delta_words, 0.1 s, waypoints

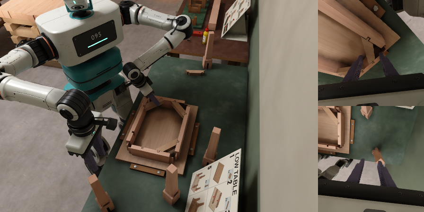R -218 674 398, 0 100 0, -27 0 -96, 44. L -49 888 873, 35 91 21, -49 -1 87, 54. Base. Camera 1765, -2 73 68, 100 3 0

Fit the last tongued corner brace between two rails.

R left 10 up 1 near 9 tipleft 1 L right 35 up 24 away 27 cw 3 tipleft 3 B500500500
